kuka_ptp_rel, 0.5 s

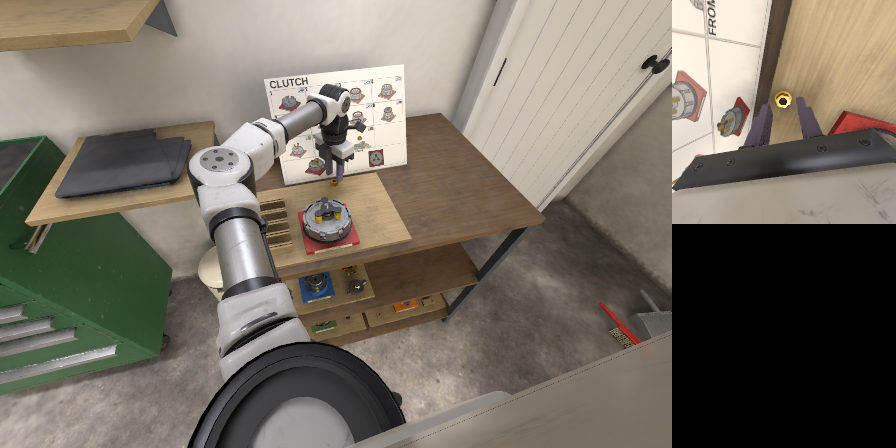R joints -14 95 97 65 82 86 13, 851 -202 51, -1 0 -100, -89 -45 1, 34. Torso joints 655. Camera 243 -22 582, 61 -18 -77, -29 -96 0

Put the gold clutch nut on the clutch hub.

PTP_REL {A1 0.27, A2 -0.94, A3 0.59, A4 -0.43, A5 0.55, A6 -0.87, A7 0.15}
